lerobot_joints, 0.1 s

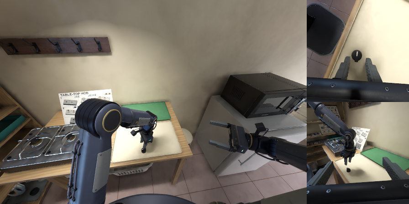R joints 59 7 13 113 58 93 44, 363 -278 314, 41 90 -12, 91 -41 3, 110. L joints -36 45 -15 97 162 -59 155, 426 74 93, -11 20 -97, 88 47 0, 34. Torso joints 499. Base. Camera 59 0 727, 79 1 -61, 2 -100 0
{"right_j1.pos": 59.1, "right_j2.pos": 6.9, "right_j3.pos": 12.6, "right_j4.pos": 113.1, "right_j5.pos": 57.7, "right_j6.pos": 92.5, "right_j7.pos": 44.3, "right_grip.pos": 100, "left_j1.pos": -35.9, "left_j2.pos": 45.4, "left_j3.pos": -15.1, "left_j4.pos": 97.3, "left_j5.pos": 162.0, "left_j6.pos": -59.2, "left_j7.pos": 154.9, "left_grip.pos": 31, "t1.pos": 499.4, "forward.pos": 0.0, "left.pos": 0.0, "turn_left.pos": 0.0}

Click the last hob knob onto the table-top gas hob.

{"right_j1.pos": 59.1, "right_j2.pos": 6.9, "right_j3.pos": 12.6, "right_j4.pos": 113.1, "right_j5.pos": 57.7, "right_j6.pos": 92.5, "right_j7.pos": 44.3, "right_grip.pos": 100, "left_j1.pos": -34.0, "left_j2.pos": 45.7, "left_j3.pos": -12.6, "left_j4.pos": 97.9, "left_j5.pos": 160.7, "left_j6.pos": -57.4, "left_j7.pos": 157.9, "left_grip.pos": 31, "t1.pos": 499.5, "forward.pos": 0.0, "left.pos": 0.0, "turn_left.pos": 0.0}
